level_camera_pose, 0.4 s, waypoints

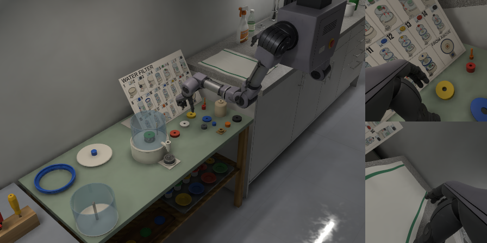R 453 931 2116, 3 95 31, -76 -18 62, 96, tips 15 -12 123, 26 105 124, 5 106 125, -16 106 122, -40 102 103. L 2 1153 1800, 19 98 3, 56 -9 -82, 65, tips 15 -7 124, 24 -87 125, 5 -87 125, -11 -40 66, -27 -38 59. Base. Camera 1245, -2 57 82, 100 3 0
R613733779503595531424482562096t500500500i500500500m500500500r500500500l500500500 L501788700519598503556491418065t500500500i500500500m500500500r500500500l500500500 B500500500

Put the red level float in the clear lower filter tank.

R614732780503595531424482562096 L501788701519598504558492419065i500501500m500501500 B502418448
